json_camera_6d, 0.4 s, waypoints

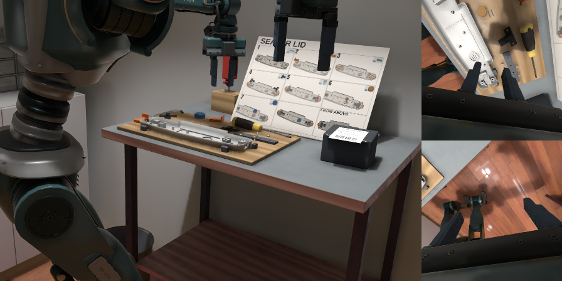R 163 -148 821, -4 95 30, 51 28 -81, 110. L 33 -165 1262, -4 96 29, 96 -5 29, 39. Base. Camera 384, 4 -95 -30
{"right": {"position": [0.163, -0.148, 0.821], "rotation": [0.857, -0.119, 0.501, 0.514, 0.276, -0.812], "gripper": 0.110}, "left": {"position": [0.033, -0.165, 1.262], "rotation": [-0.293, -0.292, 0.910, 0.955, -0.048, 0.292], "gripper": 0.039}, "base": [0.000, 0.000, 0.000]}

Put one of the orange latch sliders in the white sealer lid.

{"right": {"position": [0.163, -0.148, 0.821], "rotation": [0.857, -0.119, 0.501, 0.514, 0.276, -0.812], "gripper": 0.110}, "left": {"position": [0.040, -0.133, 1.350], "rotation": [-0.775, -0.214, 0.594, 0.631, -0.211, 0.747], "gripper": 0.039}, "base": [0.001, 0.000, -0.001]}
